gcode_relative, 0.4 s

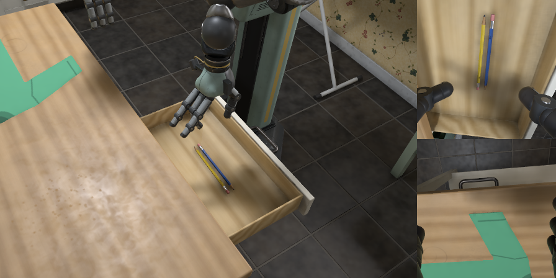R 577 35 1032, 0 0 -100, 0 100 0, 126, tips 0 -75 145, 23 74 147, 0 74 147, -23 74 147. L 448 447 916, 7 17 -98, -100 1 -7, 66, tips 0 42 141, 23 -102 129, 0 -41 142, -23 -100 131. Camera 936 1043 1709, -42 -52 -75, -83 55 8

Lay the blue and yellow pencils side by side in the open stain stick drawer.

M2
